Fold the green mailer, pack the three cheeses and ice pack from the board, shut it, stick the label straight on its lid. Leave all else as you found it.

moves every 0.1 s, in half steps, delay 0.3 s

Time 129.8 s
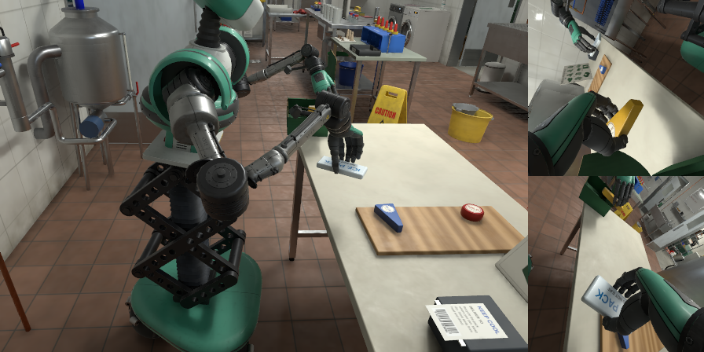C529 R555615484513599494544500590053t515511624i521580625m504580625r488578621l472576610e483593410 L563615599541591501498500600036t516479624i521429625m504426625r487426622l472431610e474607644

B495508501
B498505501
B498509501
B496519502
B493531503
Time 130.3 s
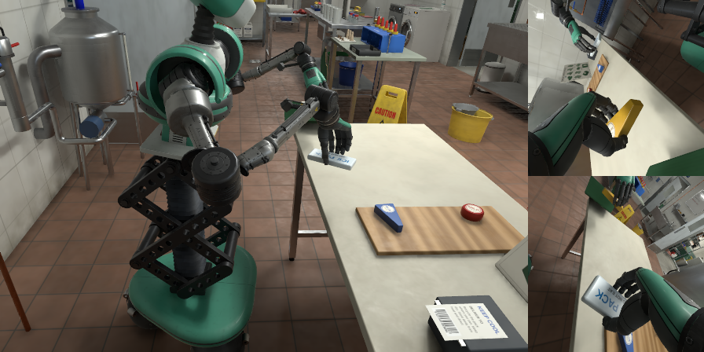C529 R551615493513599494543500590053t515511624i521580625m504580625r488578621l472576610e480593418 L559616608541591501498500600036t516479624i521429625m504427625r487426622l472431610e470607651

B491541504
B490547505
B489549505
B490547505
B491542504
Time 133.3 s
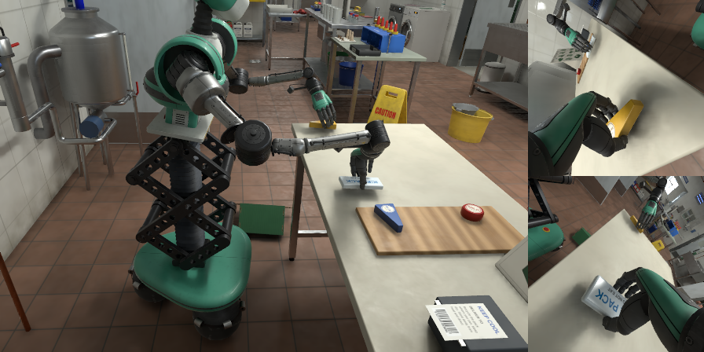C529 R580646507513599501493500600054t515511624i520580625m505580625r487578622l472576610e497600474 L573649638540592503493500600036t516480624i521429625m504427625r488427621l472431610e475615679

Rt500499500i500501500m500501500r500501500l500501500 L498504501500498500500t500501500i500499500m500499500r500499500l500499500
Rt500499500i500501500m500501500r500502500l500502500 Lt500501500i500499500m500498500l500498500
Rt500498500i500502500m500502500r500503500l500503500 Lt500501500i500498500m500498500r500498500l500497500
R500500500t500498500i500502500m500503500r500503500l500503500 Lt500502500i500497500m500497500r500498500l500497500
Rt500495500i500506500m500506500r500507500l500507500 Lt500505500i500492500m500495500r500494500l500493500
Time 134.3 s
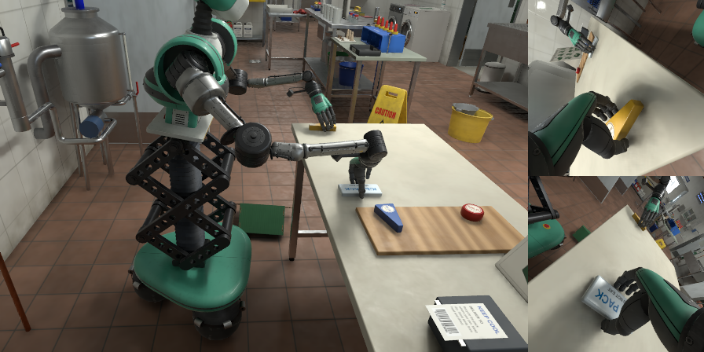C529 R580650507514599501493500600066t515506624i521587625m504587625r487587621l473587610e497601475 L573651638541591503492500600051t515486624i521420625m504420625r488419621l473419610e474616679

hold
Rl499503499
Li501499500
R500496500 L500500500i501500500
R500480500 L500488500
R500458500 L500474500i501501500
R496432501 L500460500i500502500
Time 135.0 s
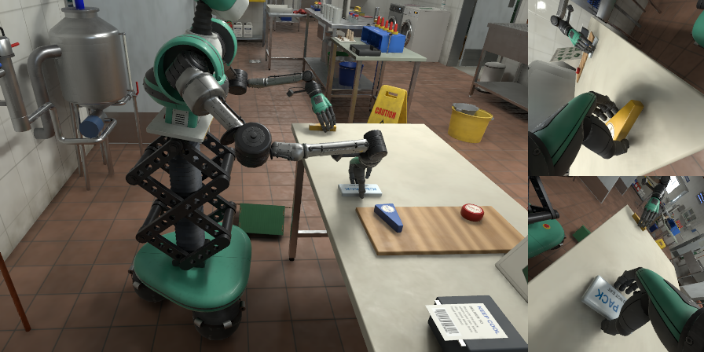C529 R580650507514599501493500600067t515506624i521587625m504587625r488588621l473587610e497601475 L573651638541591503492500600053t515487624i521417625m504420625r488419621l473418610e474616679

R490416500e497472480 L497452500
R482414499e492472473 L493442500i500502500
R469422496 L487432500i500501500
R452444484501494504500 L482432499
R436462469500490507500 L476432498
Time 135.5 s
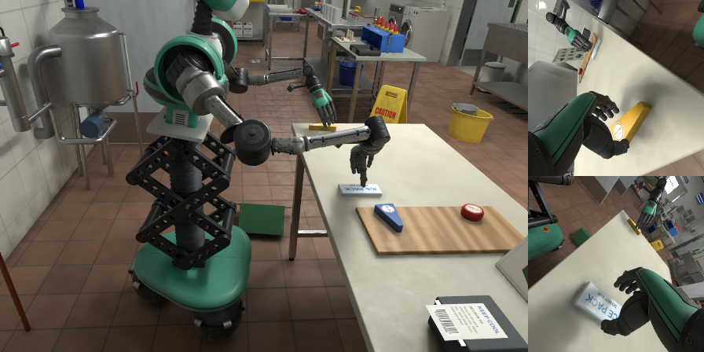C529 R579635507514599500493501600067t515506624i521587625m504587625r488588621l473587610e496596471 L573642638541591503492500600052t515487624i521419625m504420625r488419621l473418610e476613681

R421476453499484508500 L462438497499498506500e493486513
R409482441499480511500 L446444496499496511500
R406484436498478514500 L434450496498494517500
R411486440498480514500 L429456497500494520500
R429490451497482512500 L436464496500494520500
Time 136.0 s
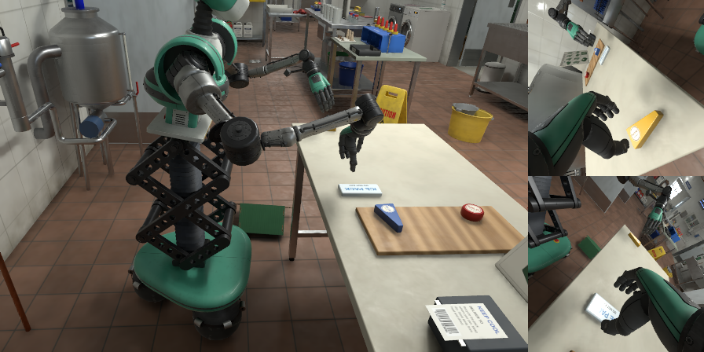C529 R563623500510599501485501599067t515506624i521587625m504587625r488588621l473587610e485592460 L566625638539592503492501600052t515487624i521420625m504420625r488419621l473418610e474609685

R448494462497486510500 L452474497499494516500
R471498479 L473488498
L492496499498500504500
L500500500
hold
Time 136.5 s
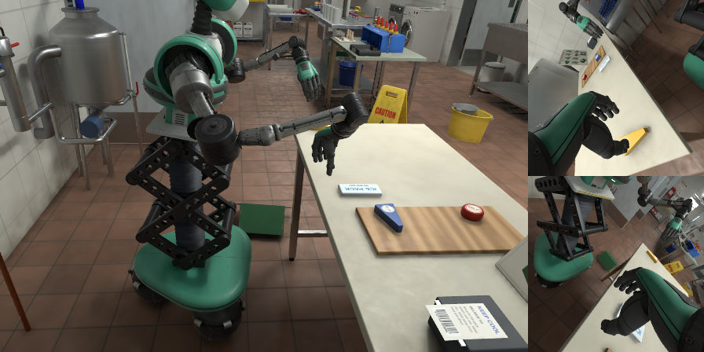C529 R544620487501600499470501595067t515506624i521587625m504587625r488588621l473587610e475588454 L550616636525597504486500599052t515487624i521420625m504420625r488419621l473418610e470605689

hold
hold
hold
hold
hold
B499501503
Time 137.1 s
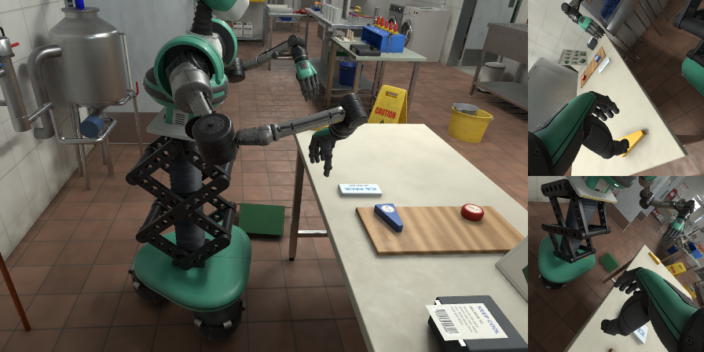C529 R544620487500600500470501595067t515506624i521587625m504587625r488588621l473587610e475588454 L550616636524597503487501599052t515487624i521420625m504420625r488419621l473418610e470605689

L499498498 B494505511
B487512524
R495496504500500500500 B479519537
B473525549
B467530558
B463533566
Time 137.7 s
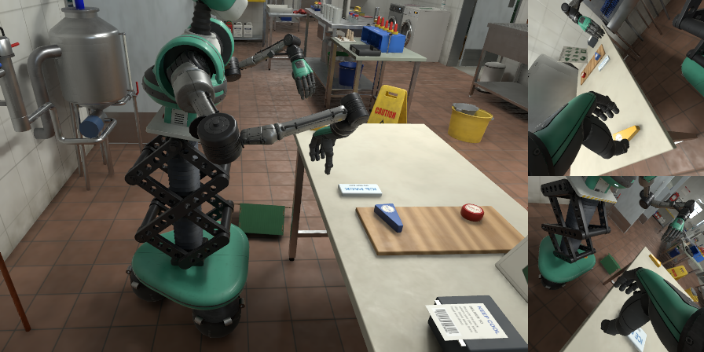C529 R545621497500600500464500593067t515506624i521587625m504587625r488588621l473587610e478588461 L542615647524597505481500598052t515487624i521420625m504420625r488419621l473418610e459605696

B459535571
B457536575
L497498500 B457537576
B458536575
B460535571
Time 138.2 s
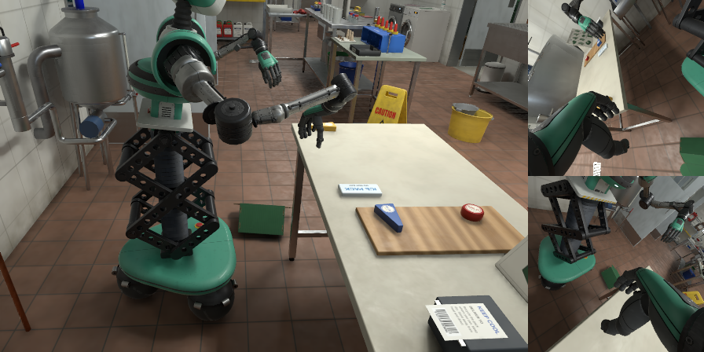C529 R540620542500600500443500582067t515506624i521587625m504587625r488588621l473587610e484588490 L501616687522597510458501591052t515487624i521420625m504420625r488419621l473418610e410605714

B464532564
B469528555
B475522545
B482517534
B489511522
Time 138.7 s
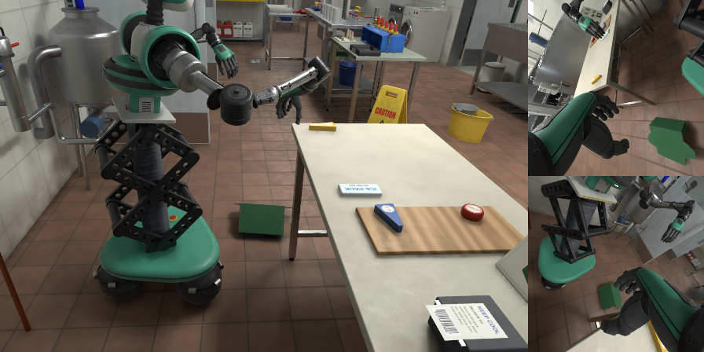C529 R524620585500600500425501566067t515506624i521587625m504587625r488588621l473587610e483588521 L452615716520597515437501578052t515487624i521420625m504420625r488419621l473418610e357605720

B496505510
B501503507
B505505514
B508509526
B512513536
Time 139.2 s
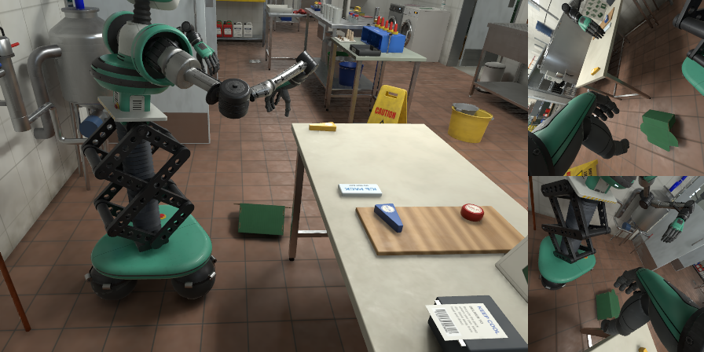C529 R519620597500600500420500560067t515506624i521587625m504587625r488588621l473587610e482588530 L436615722518597516432501573052t515487624i521420625m504420625r488419621l473418610e341605719

B515518545
B517521554
B519524562
B521526569
R498498501 B522528575
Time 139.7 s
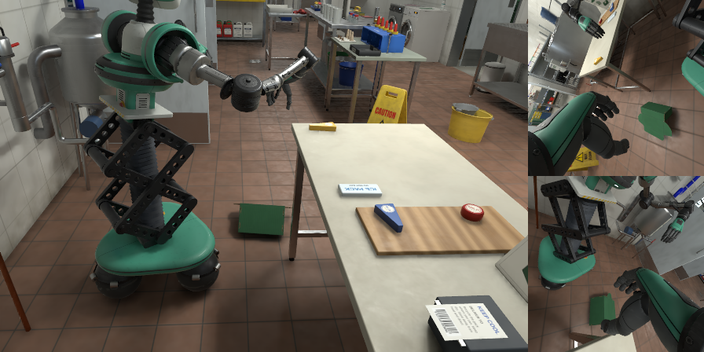C529 R520620630500600500411500546067t515506624i521587625m504587625r488588621l473587610e492588555 L419615741515597519421500561052t515487624i521420625m504420625r488419621l473418610e327605722

B523530580
B525532582
B526532584
B525532584
B524532583
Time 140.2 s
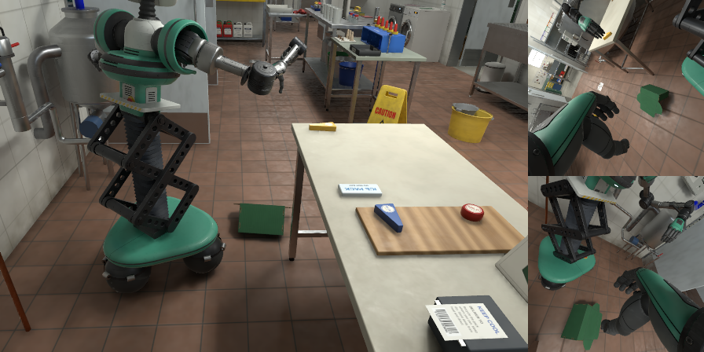C529 R510620681500600500403500523067t515506624i521587625m504587625r488588621l473587610e503588606 L385615763510597522408501540052t515487624i521420625m504420625r488419621l473418610e298605722

B524531580
B523529577
B522527572
B520525565
B518522558
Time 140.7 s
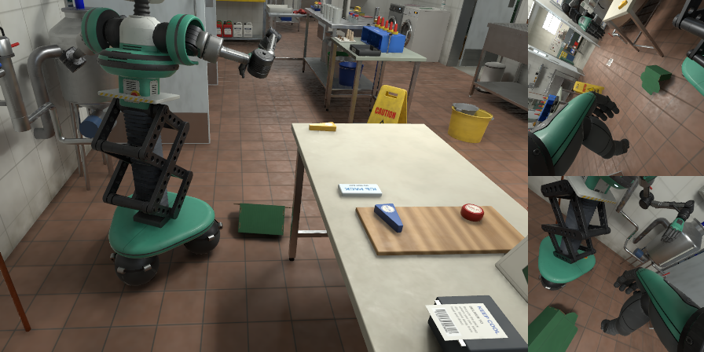C529 R483620736500600500400500493067t515506624i521587625m504587625r488588621l473587610e498588662 L339615778503597524401501511052t515487624i521420625m504420625r488419621l473418610e268605714

B515519550
B513515540
B510511530
B506507520
B503503510
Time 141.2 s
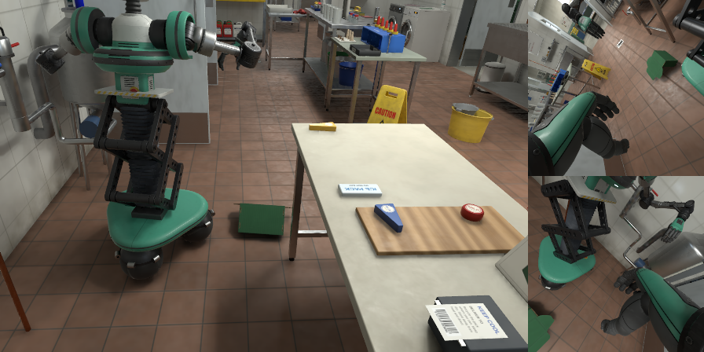C529 R455620768500600500404500474067t515506624i521587625m504587625r488588621l473587610e486588698 L306616780499597524400501491052t515487624i521420625m504420625r488419621l473418610e250605703

hold
hold
hold
hold
hold
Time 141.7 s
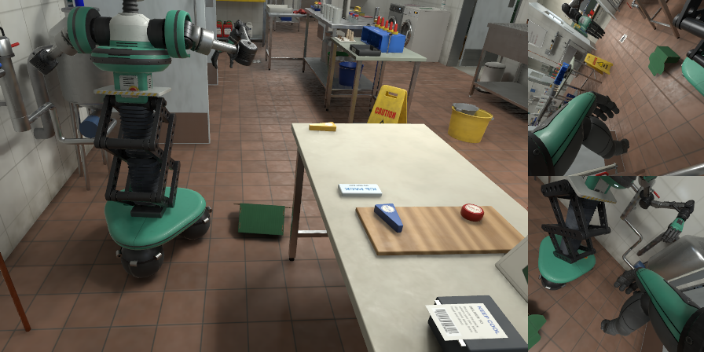C529 R450620773500600500405500470067t515506624i521587625m504587625r488588621l473587610e483588704 L301615780498597524401501487052t515487624i521420625m504420625r488419621l473418610e247605701

hold
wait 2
R500506500 L500506500
R500516500e498524504 L500516500e496512501
R500530500e496544505 L500530500e494524502
R498542501497500500500e499558506 L501542502497500500500e494536505
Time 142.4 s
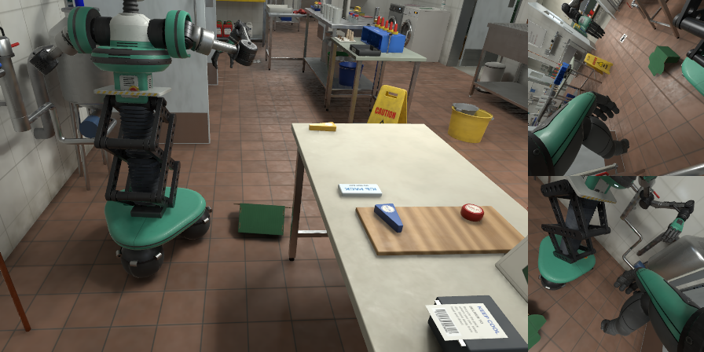C529 R450620773500600500405500470067t515506624i521587625m504587625r488588621l473587610e483588704 L301615780497597524401501487052t515487624i521420625m504420625r488419621l473418610e247605701

R500548503e501558504 L500548503e494542502
R500558500e502562503 L498558501e494548499
R500552500e504558502 L499552498e496550501
R500546500e505556504 L500546500e496550505
R500544500e505554504 L500544500e498550507
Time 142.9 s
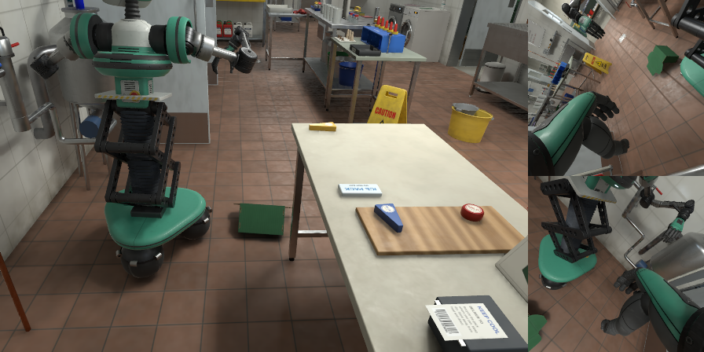C529 R450631773500600499405500470067t515506624i521587625m504587625r488588621l473587610e483602705 L301626780498597523401501487052t515487624i521420625m504420625r488419621l473418610e246614701

R500546500498500501500e505554504 L500546500e498550507
R500544500e505552504 L500544500498500501500e498550507
R500540500e507550502 L502542499e499550508
R500538500e507548502 L500538500e499550508
R500540500e507548502 L500540500e498552507
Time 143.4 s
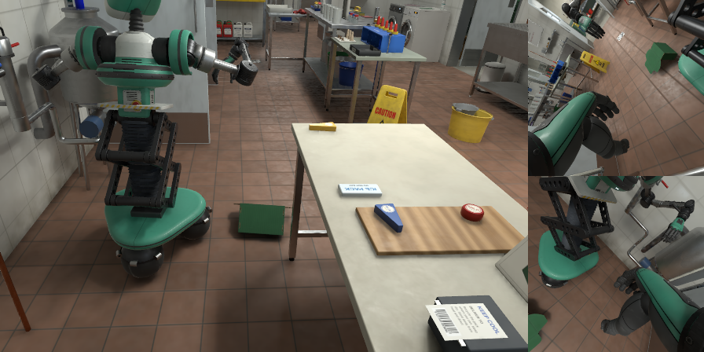C529 R450644773500600499405500470067t515506624i521587625m504587625r488588621l473587610e484616706 L301639780498597523401501487052t515487624i521420625m504420625r488419621l473418610e245628702

R500542500e507550502 L500542500e499554506
R500542500e507548502 L500542500e499554506
R499538498e507548502 L500540500e500554507
R500536497e507546502 L500538500e499554508
R502538499e507548502 L500538497e502556509
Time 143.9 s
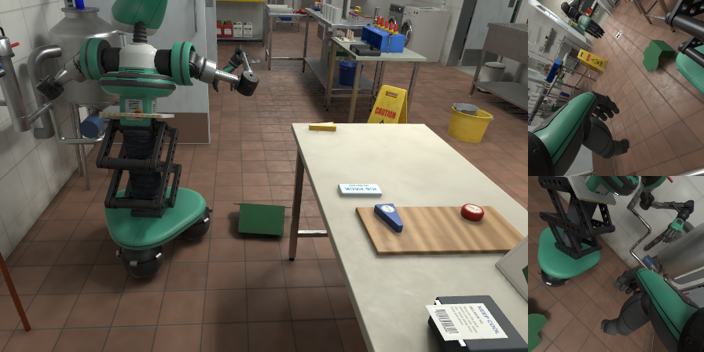C529 R450655774500600499405500470067t515506624i521587625m504587625r488588621l473587610e486629707 L301650780497597523401500487052t515487624i521420625m504420625r488419621l473418610e245641704

R500538500e505550504 L499538498e502558509
R500536500e505552504 L500536500e502558509
R499530498502500499500e504552505 L500530500503500500500e500554513
R500520497e505550506 L500520497e496550518
R500506497503500500500e502536506 L500508497e498532514
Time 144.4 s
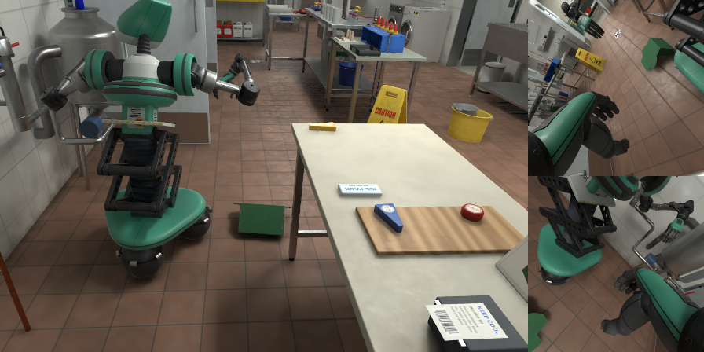C529 R450666773500600499405500470067t515506624i521587625m504587625r488588621l473587610e487641708 L301661780497597523401500487052t515487624i521420625m504420625r488419621l473418610e245656706

Re498516504 L500498500
hold
L500502497500500500500
L500506500
hold
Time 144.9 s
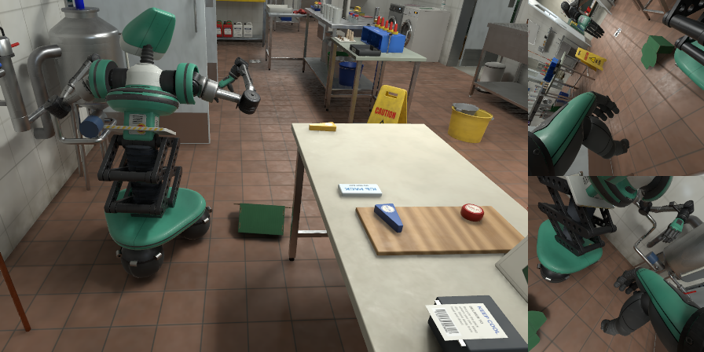C529 R450667773500600501405501470067t515506624i521587625m504587625r488588621l473587610e488648709 L301662780497597524401500487052t515487624i521420625m504420625r488419621l473418610e245662709

Ri500501500m500499500
Rt500496501i499506501m500486496r500492499l499502499
Rt500489500i497513500m500469481r500468487l502481500
Rt500485499i495515499m501460459r502454463l506457485
R500500500t500487498i496511498m502473457r503465450l506454460
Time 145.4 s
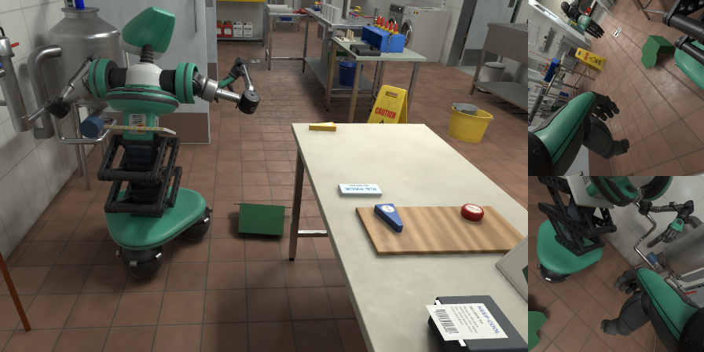C529 R450668773500600501405500470067t515505624i521588625m504586625r488588621l473587610e488649709 L301663780497597524401500487052t515487624i521420625m504420625r488419621l473418610e245663709

Rr502486461l502476452
Rl500495469
Rm500500496l500502487
Rm500500498r500500498l500501497
R500502500l501500498
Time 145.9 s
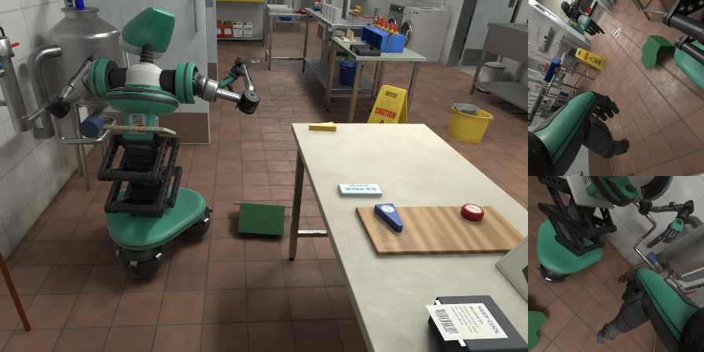C529 R450668773500600500405500470072t515488623i516606624m506544577r490540569l478537567e488648709 L301663780497597524401500487052t515487624i521420625m504420625r488419621l473418610e245663709

R500506503500502500500l501500499
R499512508500506497500
R500520513501510494500
R500528520502514493500e502496496
R501538524504518492500e502496496
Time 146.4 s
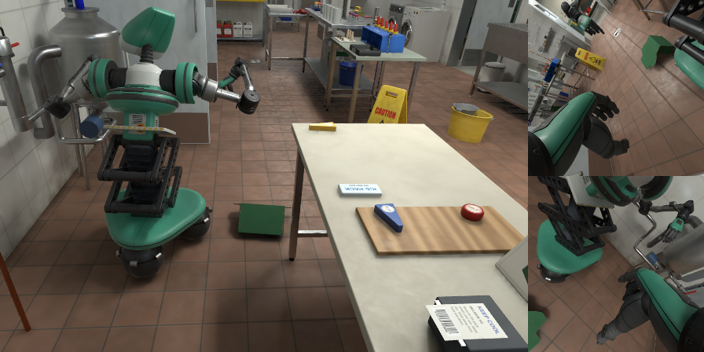C529 R450669774500600500404500471072t515488623i516606624m506544574r490540566l479538560e487649709 L301663780497597524401500487052t515487624i521420625m504420625r488419621l473418610e245663709

R505546529505520491500e502496493
R506556534507522490500e501498494
R511564537509524485500e502498493
R514572537512526483500e501498492
R521578540514526482500e503498490
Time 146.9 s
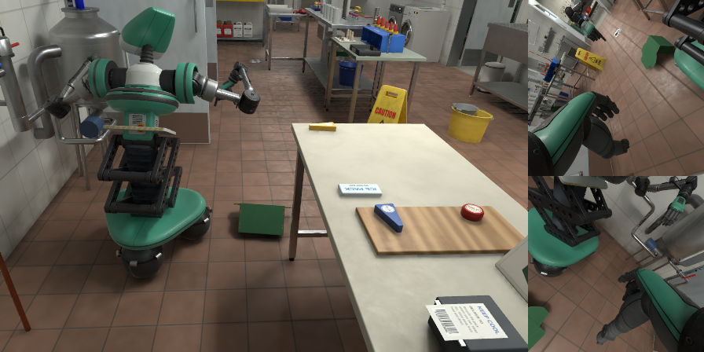C529 R451678780508600502401508486072t515488623i515606624m506544574r490540566l479539560e488648708 L301663780497597524401501487052t515487624i521420625m504420625r488419621l473418610e245663709

R526580540517526479500e503494490
R529588538520524477500e501496489
R532588536524522476500e502494486
R537590532529518475500e503492485
R536590528532512476500e505492486
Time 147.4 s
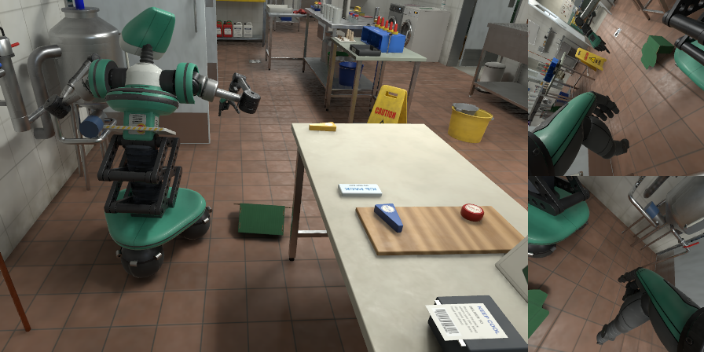C529 R457698790525596509404524510072t515488623i515606624m506544574r490540566l479539560e488648706 L301663780497597524401501487052t515487624i521420625m504420625r488419621l473418610e245663709

R534586522533506477500e505490486
R525580513534498479500e505490486
R515576503537490482500e503488485
R501572492536482485500e503488485
R487568480537472489500e505484486
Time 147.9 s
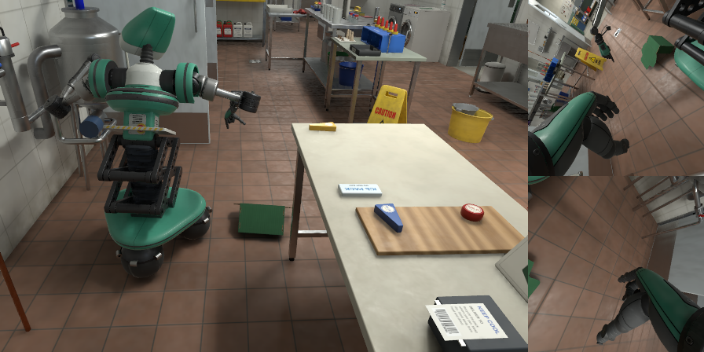C529 R467720798546584528412538529072t515488623i515606624m506544574r490540566l479539560e489646703 L301663780497597524401501487052t515487624i521420625m504420625r488419621l473418610e245663709

R480560470531466491500e503490488
R486542473524468489500e503492490
R497526480519472483500e501496494
R499520483517474482500e501498494
R497518480512472483500e501498494
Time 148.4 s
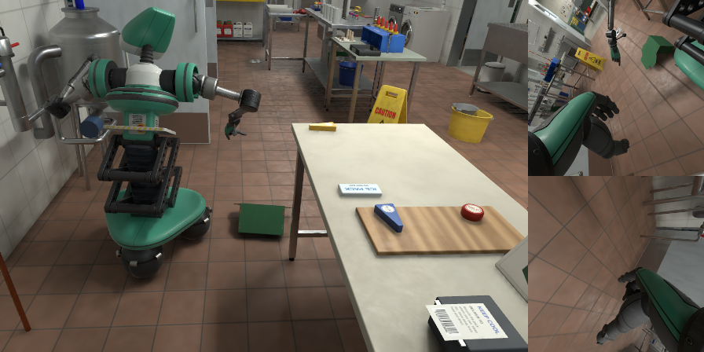C529 R465737796545566561411540523072t515488623i515606624m506544574r490540566l479539560e489644700 L301663780497597524401500487052t515487624i521420625m504420625r488419621l473418610e245663709

R489522473509470485500e501498494
R486524468507466487500e500498497
R481526462503464488500
R479530453499462488500
R478532446496462488500
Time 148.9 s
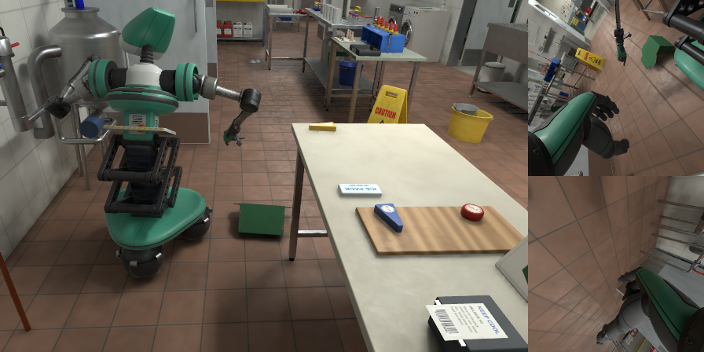C529 R463742791535551578414550506072t515488623i515606624m506544574r490540566l479539560e490643699 L301663780497597524401501487052t515487624i521420625m504420625r488419621l473418610e245663709

R481536439493462488500
R483536435490462487500e501496494
R486538430487464487500
R491546416483462485500
R498544416483462485500e500500493
